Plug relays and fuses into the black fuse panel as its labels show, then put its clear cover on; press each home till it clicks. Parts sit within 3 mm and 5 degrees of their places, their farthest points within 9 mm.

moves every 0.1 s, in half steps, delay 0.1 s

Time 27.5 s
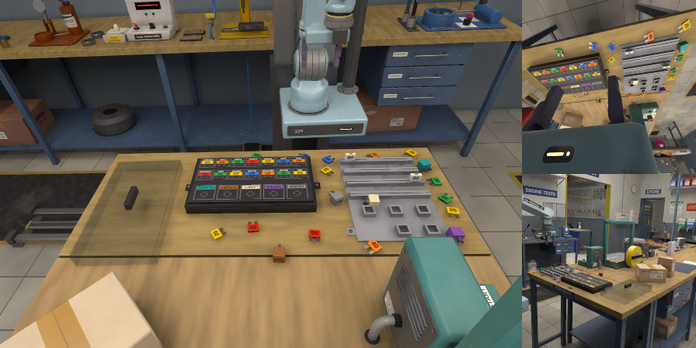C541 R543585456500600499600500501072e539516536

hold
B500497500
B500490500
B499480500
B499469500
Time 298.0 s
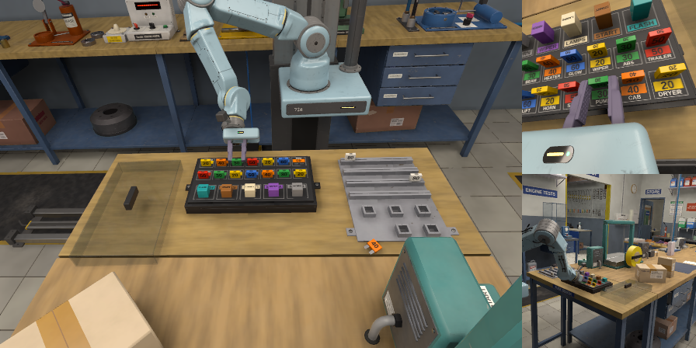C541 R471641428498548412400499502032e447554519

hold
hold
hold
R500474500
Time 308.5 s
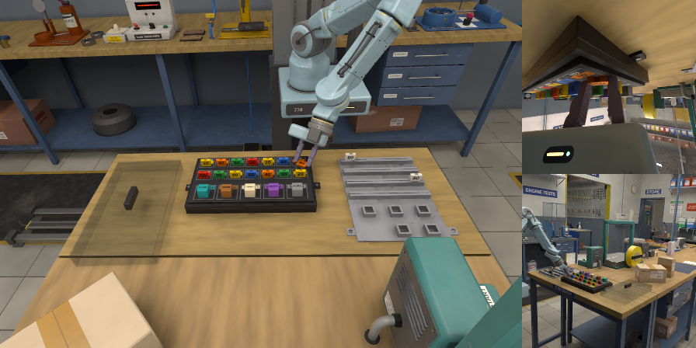C541 R525643423465581453586508450026e588539472

R500500500500500500510
R500500502500500500505
hold
R500500500
hold
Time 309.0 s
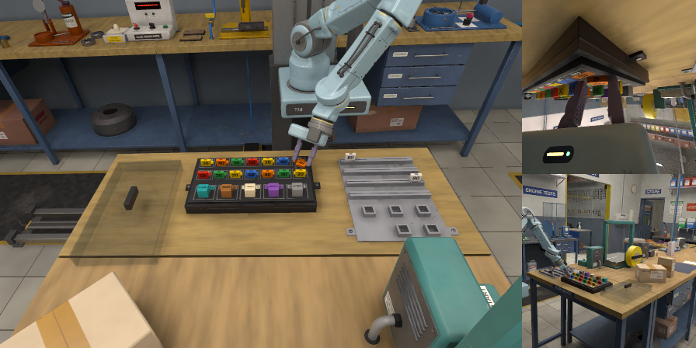C541 R525643423465581453586508450032e588539472

hold
R502498500498502496500
R504496498495502491500
R502498498493502489500
R502502500495500489500
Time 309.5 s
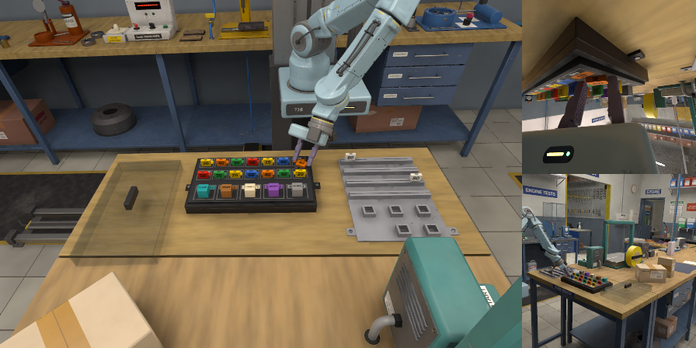C541 R525643423468581452586504449032e585537472

R502502500499500492500
hold
hold
R500500500500500500485
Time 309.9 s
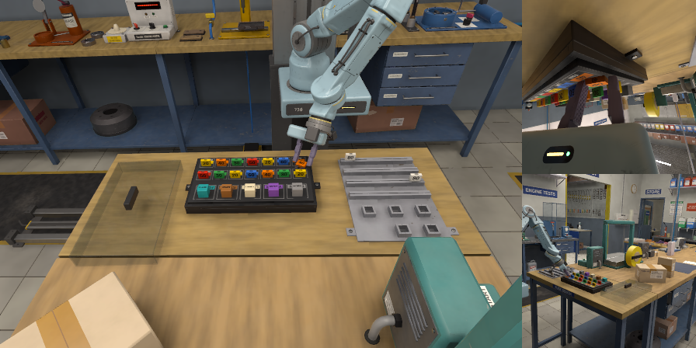C541 R525643423471582451586499449032e583536471

hold
hold
hold
hold
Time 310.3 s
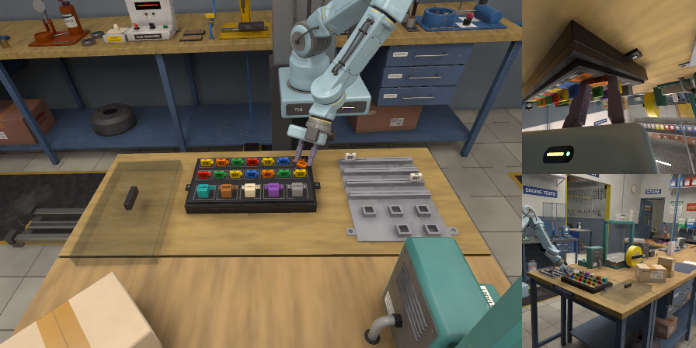C541 R525643423471582451586499449026e583535471

hold
R500486500
R500476500502500500500
R500476502514498503500
R500482502527494507500
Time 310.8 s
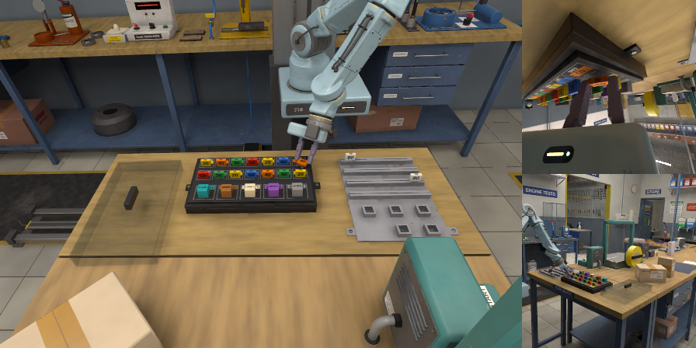C541 R525640423471583452586500449026e579530474

R498488502531494507500
R496490502532494505500
R498492500534494506500
R498490500534494504500e390476494
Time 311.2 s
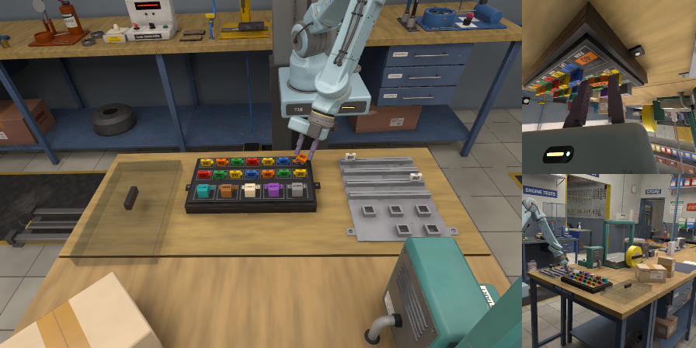C541 R525637423468590471588516455026e557520475

R498492502536494500500e412492491
R500496504538494498500e427504484
R500496504539494496500
R500496504537492496500
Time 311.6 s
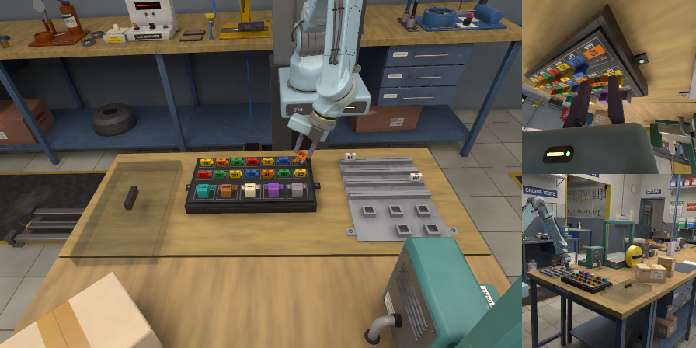C541 R524635424469595495590528465026e541520472

R500498504537492494500
R498498504537494492500
R498498504537496490500
R498498504535496488500
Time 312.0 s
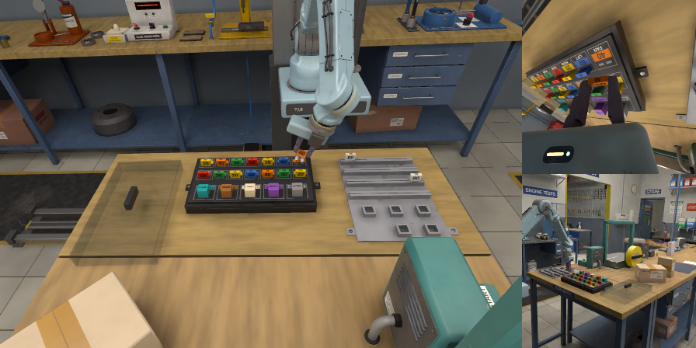C541 R524634425473594520593531478026e534525466

R498498504536494486500
R498498502536496486500
R498500502534496485500
R498500504534496483500
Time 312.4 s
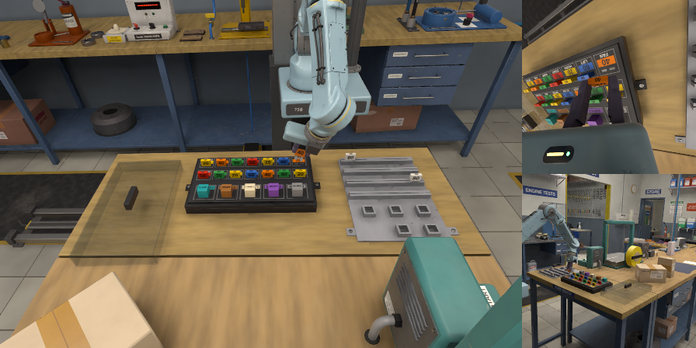C541 R524633425482588544596525489026e530533460

R498500504534498483500
R498500504532498481500
R498502504532500481500
R498502504532500481500
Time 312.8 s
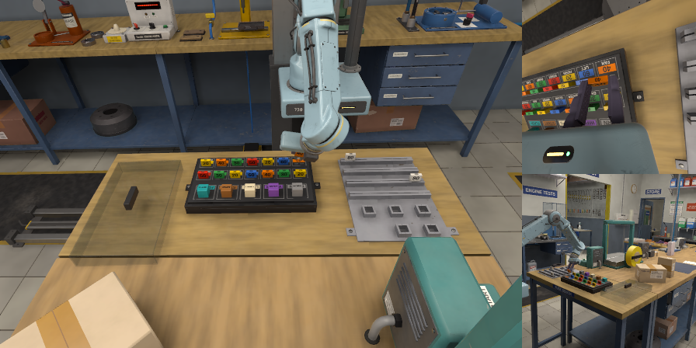C541 R523633426492576564599513496026e525543454

R500506502532500481500
R500510502530500481500
R500514500522500486500
R500514500511500493500
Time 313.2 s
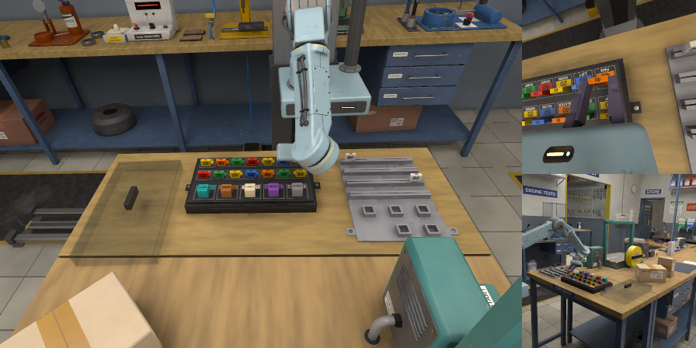C541 R523635426502560580600500498026e523554448

R500510502
hold
hold
R500500500
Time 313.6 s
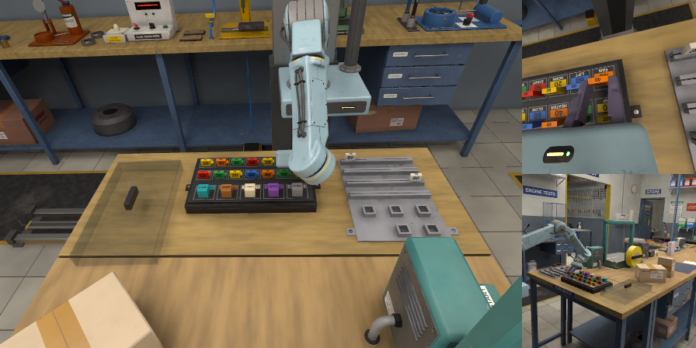C541 R523637426503558581600499498026e523556448

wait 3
R500502500
R500504500
R502506500
R502506500
R500508500
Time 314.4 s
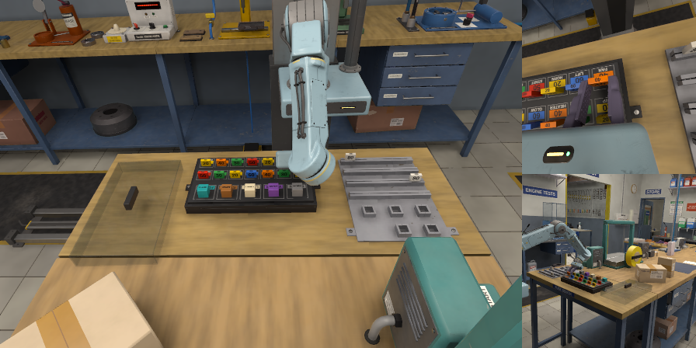C541 R523638426503558581600499498026e523557447

R500510500
R500510500
R500512500
R500514500
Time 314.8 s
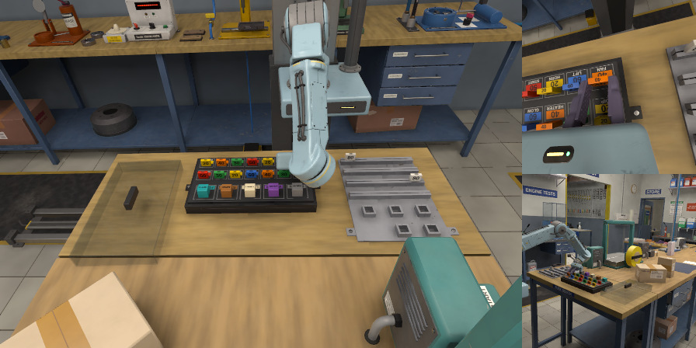C541 R523639426502558582600499498026e523558447

R500516500
R500518500
R500520500
R500522500
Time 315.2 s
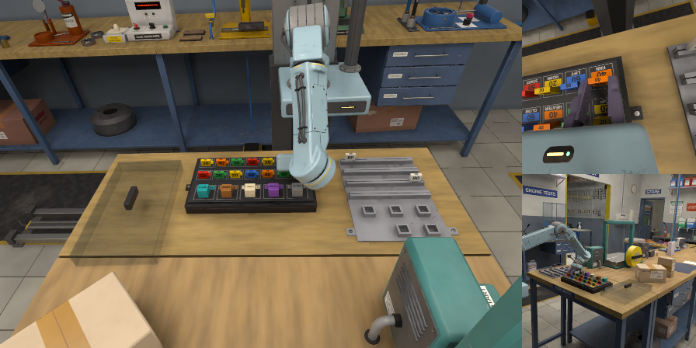C541 R523640426502557582600500497026e523559446

R500516500
hold
hold
R500510500
R500504500496498498510
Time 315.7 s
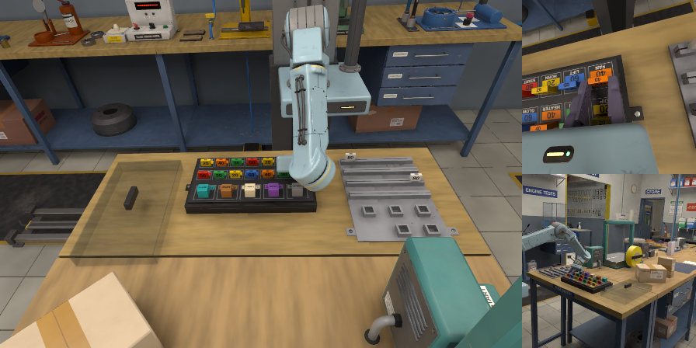C541 R523641426502557582600500497026e523560446

R500504500496498498503
R500502500498500500500
hold
hold
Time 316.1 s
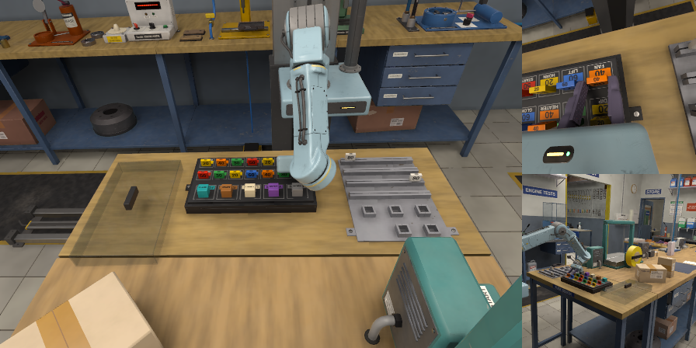C541 R523641426502558581600499498029e523559446

hold
R500476500
R498454500
R486460497492500499500
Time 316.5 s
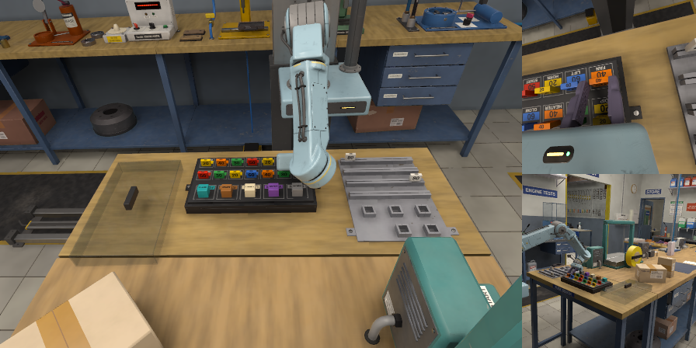C541 R523636426502558581600499498029e523555448

R469480491486500501497
R443488484478500500500
R424494478472500499500e451476523
R414496475470500501500e447478525
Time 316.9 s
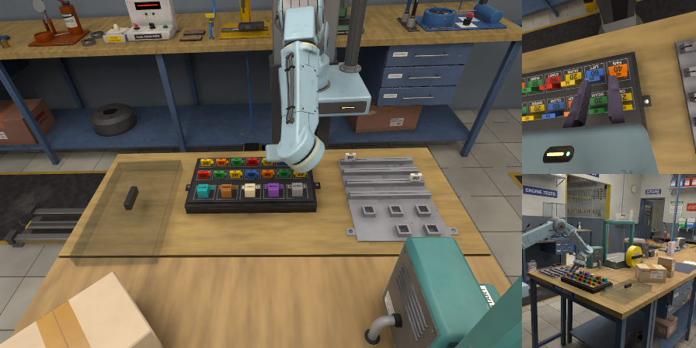C541 R514633424502568573600499498026e520550451

R412496475470500501500
R414494475470500501500
R414498475470500501500
R412498475470498501500
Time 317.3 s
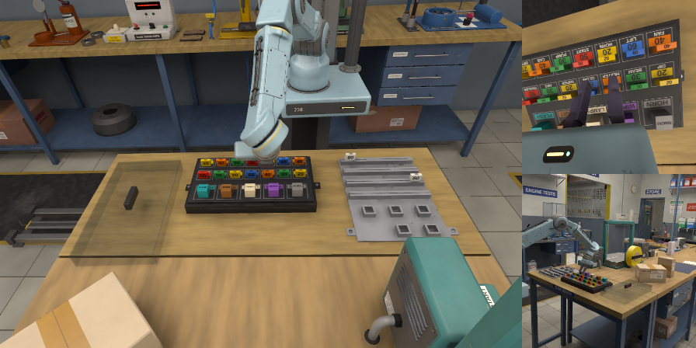C541 R492632417502585553600499498026e506545457

R416498477470498499500
R414498477470500501500
R412500475470500501500
R414500473468500501500
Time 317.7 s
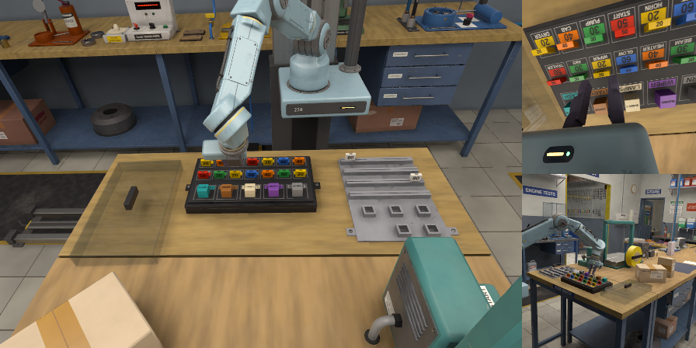C541 R474631412501594533600499499026e496544463

R416500475468500501500
R416500477470500501500
R414500475470500501500
R412500475470500501500
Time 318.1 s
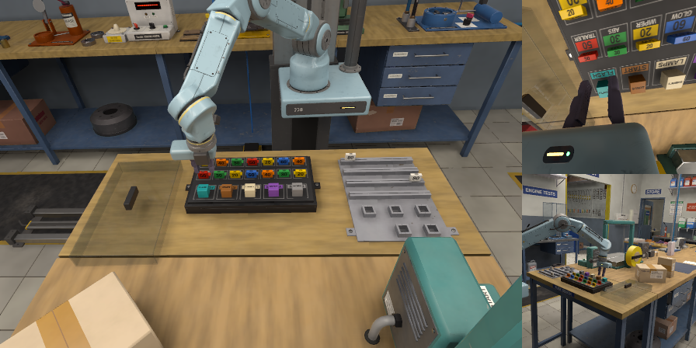C541 R455631406501599510600499500026e485546468

R414502475470500501500
R416504475470500499500
R414502475468500501500
R416504475468500501500
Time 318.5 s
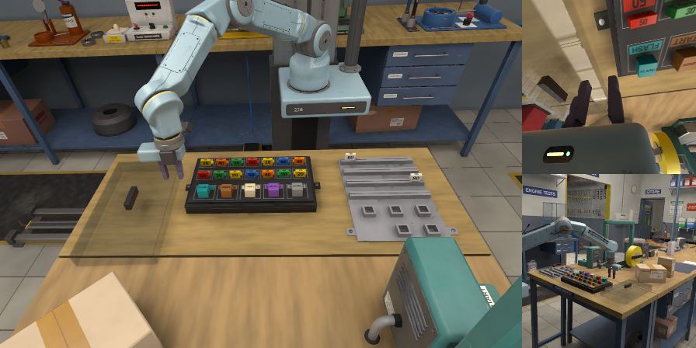C541 R436631401501599487600499500026e474552473

R416504475470500501500
R414506475470500501500
R418506475470500501500
R434510477474500499500
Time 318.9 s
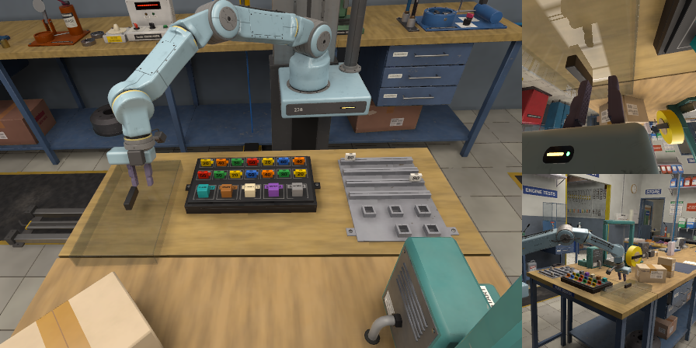C541 R417632396500594465600500500026e464565477

R454512481482498500500
R477508488490500501500
R494504495496500500500
hold
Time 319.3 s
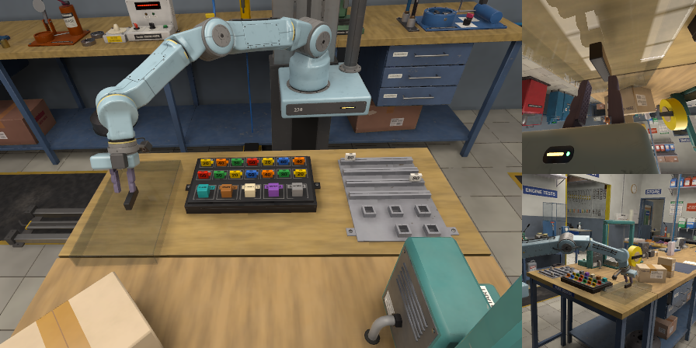C541 R411633393500590457600500501026e461572477

hold
hold
hold
R504502500
R506508501
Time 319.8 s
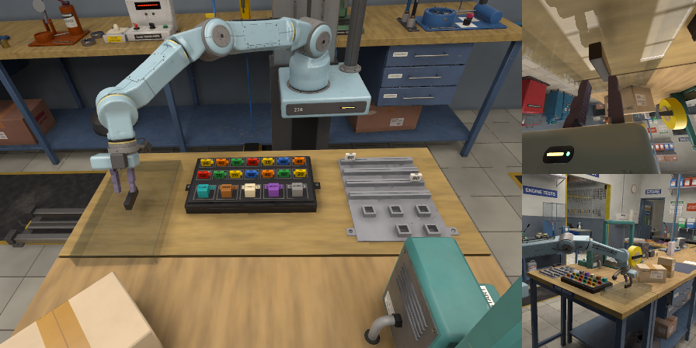C541 R411634393500590457600500501026e461572477

R504514500
R502520500
R500526500
R500526500
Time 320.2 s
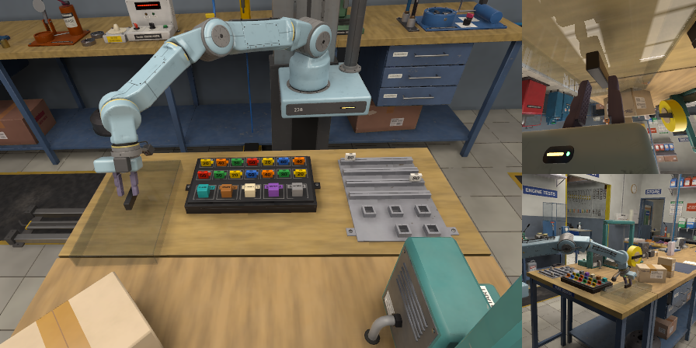C541 R411638393500590457600500501026e461574477

R498520500
R496512500
R496506500
hold
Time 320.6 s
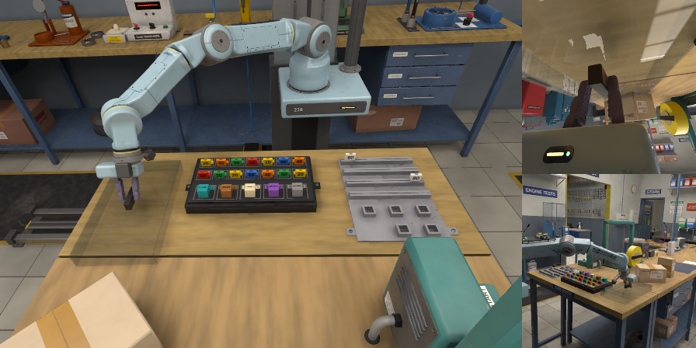C541 R411641393500590457600500501026e460576477

hold
R500500500500500500474
hold
hold
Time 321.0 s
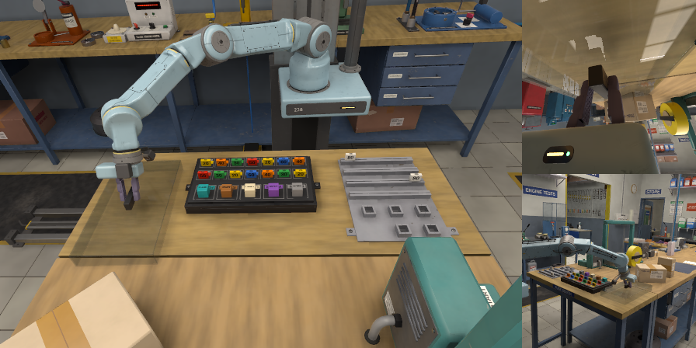C541 R411641393500590457600500501018e460576477

hold
hold
hold
R500486500
R502468502500498500500
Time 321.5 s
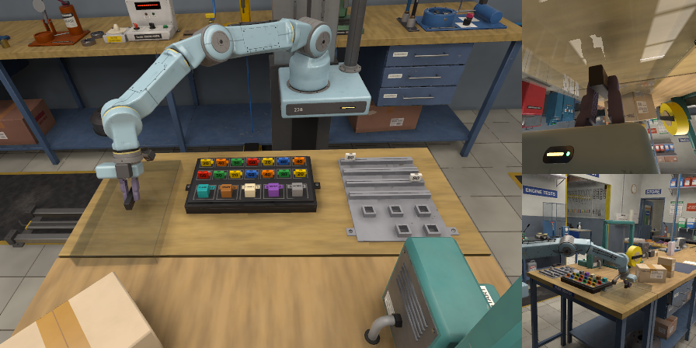C541 R411641393500590457600500501015e461576477

R515434508504486502500
R533408516506472505500e504430521
R550408519508466505500
R562426523508464505500
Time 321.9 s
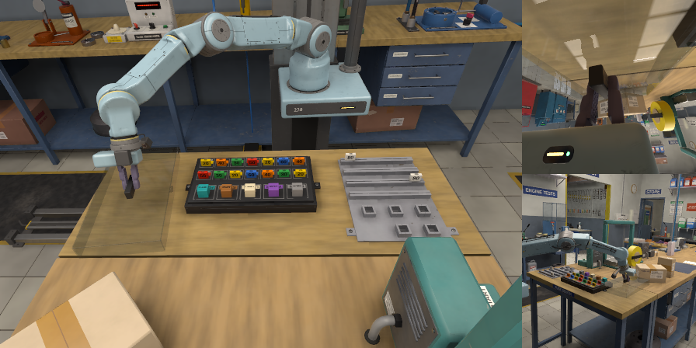C541 R416627396505592460599502515015e462563480

R570450520508464503500
R568472519506464503500
R568484519506462503500
R568486519504462500500
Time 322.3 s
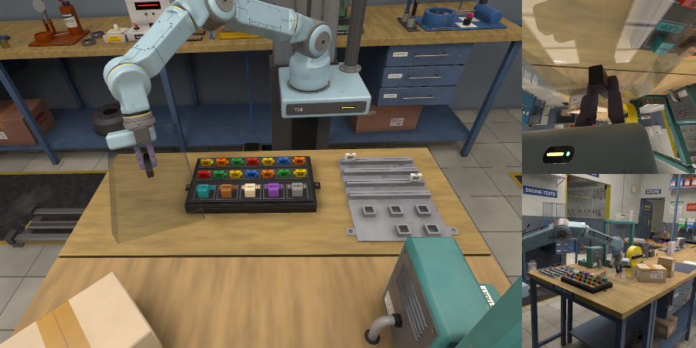C541 R431618400512594468591503542015e465550485

R570486519504462498500
R568488521504464498500
R568490519502464500500
R568494519502464498500
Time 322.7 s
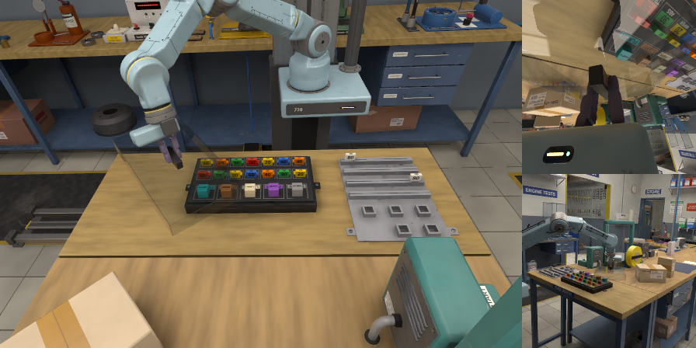C541 R446616404520595476575501566015e468543488

R568498519502464496500
R568500519500464496500
R568500521498462496500
R568502519498464496500
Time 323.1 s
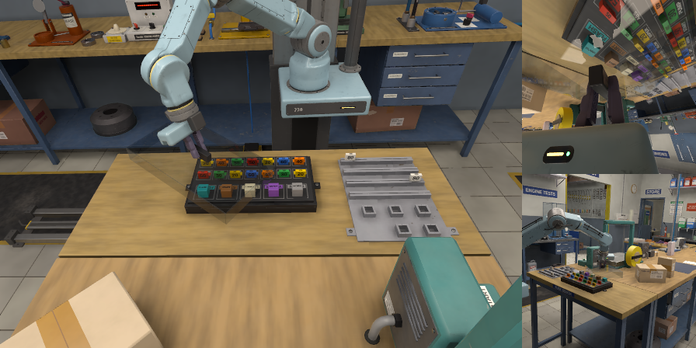C541 R461616408528595483553499585015e469539490

R568506519499464494500
R566508519499464494500
R566510519497464492500
R564512519497466492500
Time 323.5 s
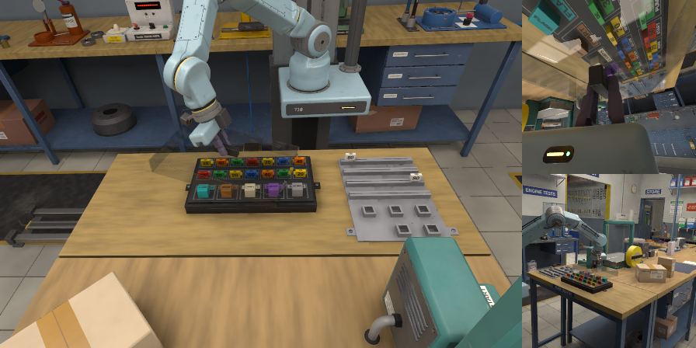C541 R476618413535593491527499596015e470538490

R553518516497466492500
R533522508495468491500
R514532503497480494500e481532492
R502536502
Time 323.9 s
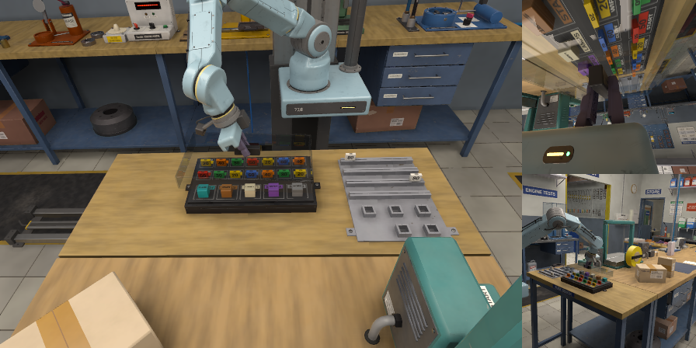C541 R486623415542591498502501600015e468542489

R500534500
R500526500
R500514500
hold
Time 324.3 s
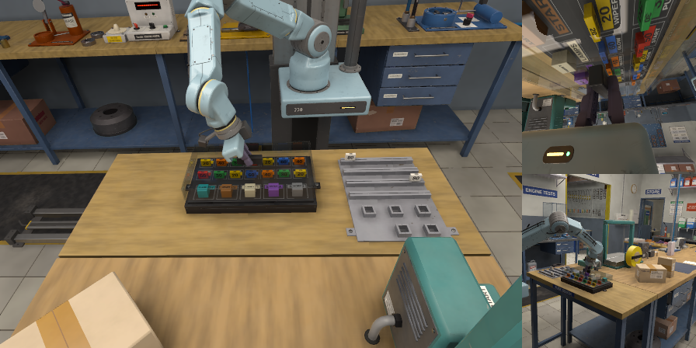C541 R486630415542591499502501600015e466546488

hold
hold
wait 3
R500500502
hold
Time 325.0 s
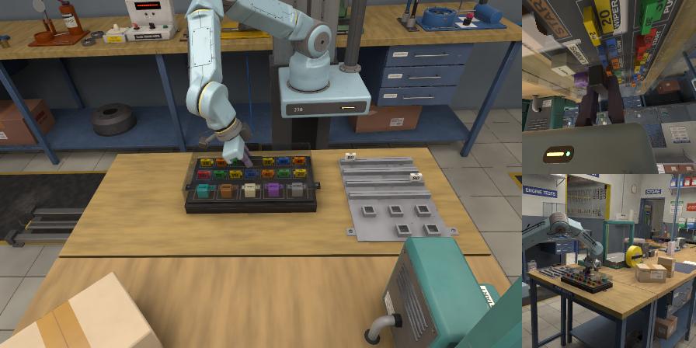C541 R486630415542591499502501600015e466545488

R502504502
R502506500
R500508500
R498508500
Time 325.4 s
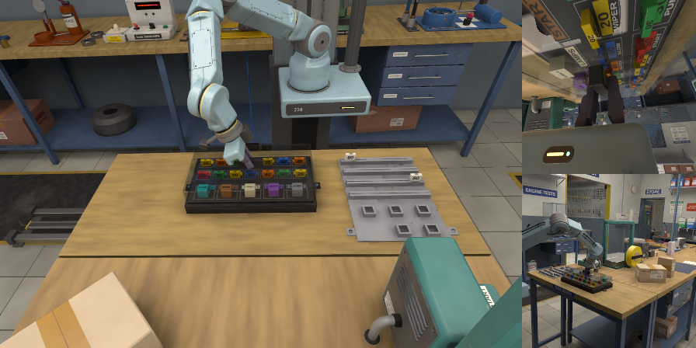C541 R486632416542591499502501600015e466546487

R500510500
R500510500
R500508500
R500512500
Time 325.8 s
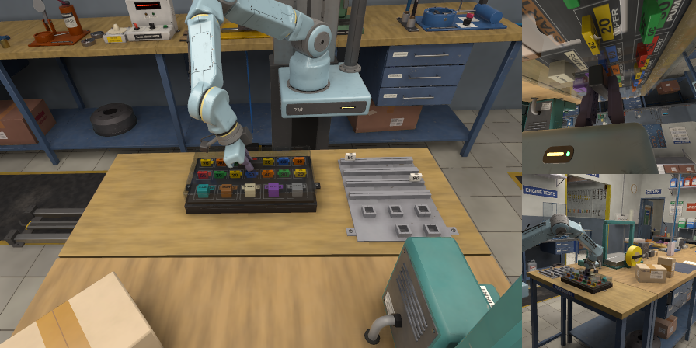C541 R486634415542591498502501600015e465547487

R500498500
hold
hold
hold
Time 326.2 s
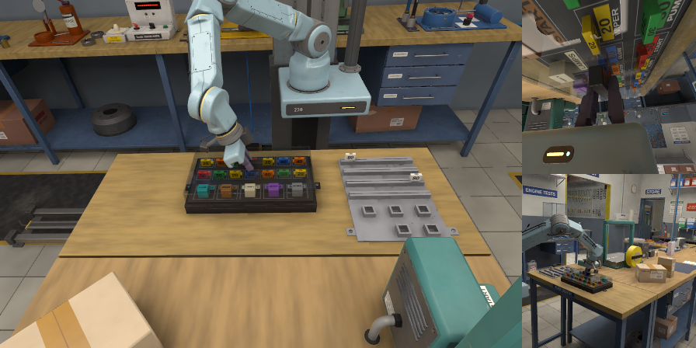C541 R486634415542591498502501600015e465547487

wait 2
R500504500
R500508500
R500514500
R500520500
R500524500
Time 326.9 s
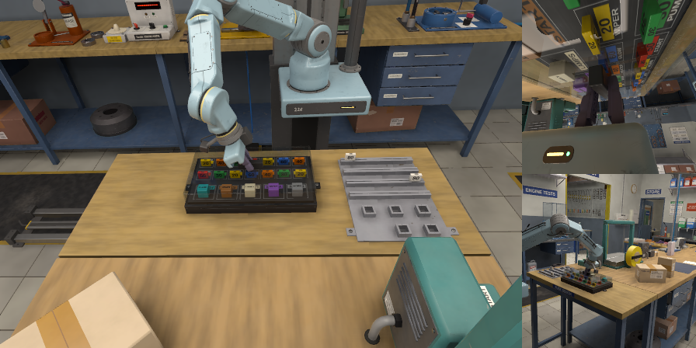C541 R486634415542591498502501600015e465547487

R500528500
R500530500
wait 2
R500532500
R500536500
hold
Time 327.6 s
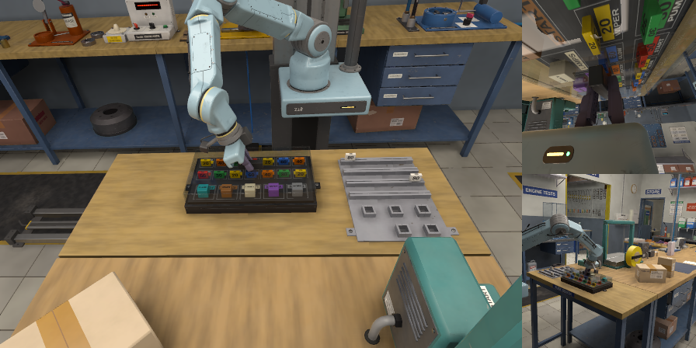C541 R486634415543590498502501600015e465548487

hold
R500534500
hold
R500532500
R500524500
R500516500
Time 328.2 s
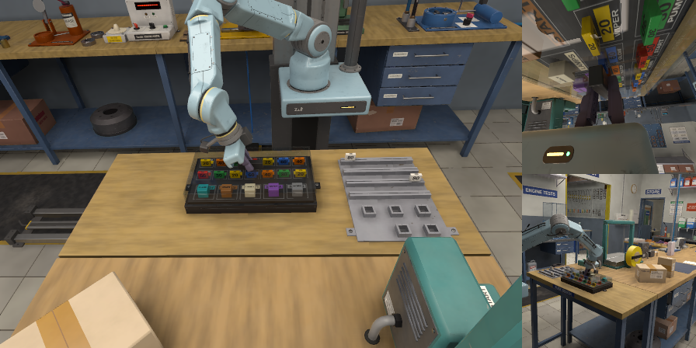C541 R486634416543590498502501600015e465548487

R500508500
R500504500502500502511
R500502500
hold
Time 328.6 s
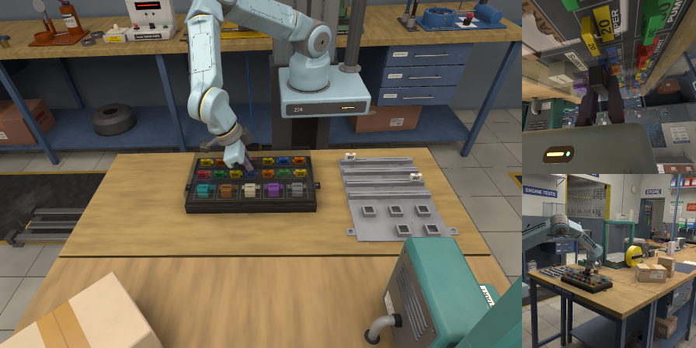C541 R486634416542591498502501600022e465547487

hold
hold
hold
R500488502
R500470504
